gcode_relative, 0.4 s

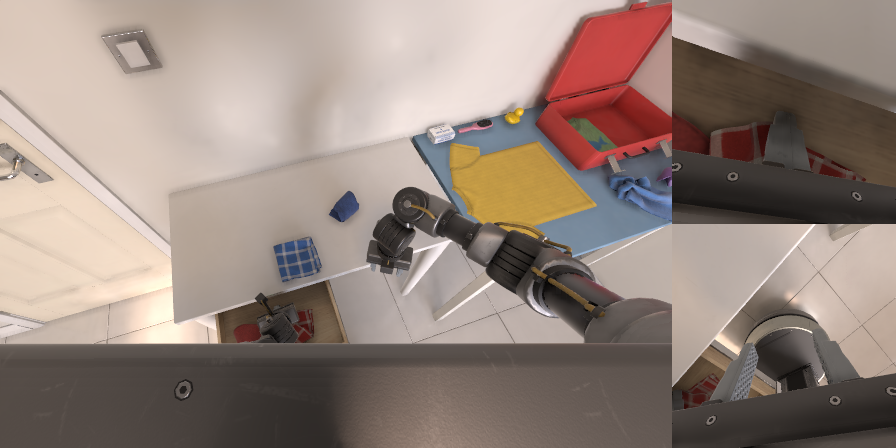R 426 -144 832, -2 -6 -100, -25 -97 7, 60. L 351 187 673, 49 21 -84, 40 -92 0, 0. Base. Head 0 60. Camera 117 0 1626, 50 0 -87, 0 -100 0

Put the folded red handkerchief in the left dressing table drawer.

T2 G91 G1 X3.3 Y-15.8 Z-0.1 A-0.3 B0.4 C-2.2 S0.0
